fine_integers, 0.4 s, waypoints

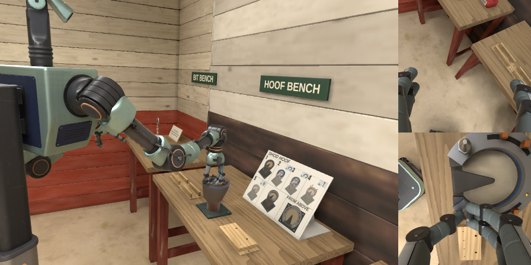R 606 -355 176, -1 0 -100, 81 -59 -1, 2, tips 0 -9 145, 12 10 147, -12 9 147. L 545 235 280, 67 -1 -75, 27 -93 25, 126, tips 0 75 145, 12 -74 147, -12 -74 147. Base. Camera -456 -837 675, 86 46 -22, 48 -87 4
60584,-35482,17614,-27942,-14268,77,163,0,-917,14524,1151,1018,14652,-1151,895,14674,54499,23493,27958,27633,5245,10522,12610,0,7489,14543,1151,-7406,14657,-1152,-7390,14670,0,0,0

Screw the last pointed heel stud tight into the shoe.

60811,-35397,17583,-31343,-1073,17,0,0,950,13574,1151,-398,14036,-1152,-589,13986,54458,23459,27986,27639,5250,10500,12590,0,7447,14589,1152,-7325,14644,-1151,-7319,14685,28,69,-5
